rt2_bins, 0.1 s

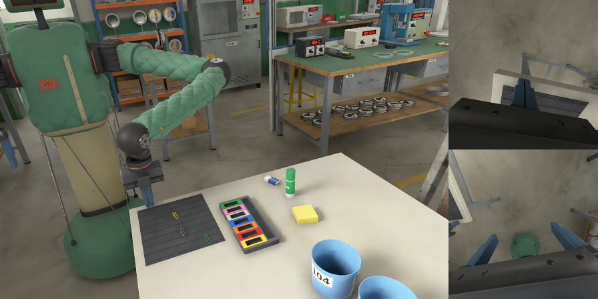R 815 -157 228, 0 0 -100, 0 -100 0, 110. L 828 180 10, 0 0 -100, 9 100 0, 1. Camera 1589 117 539, -82 34 -46, 42 90 -8

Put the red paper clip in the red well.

0 128 128 128 128 128 128 0 129 128 133 128 128 132 244
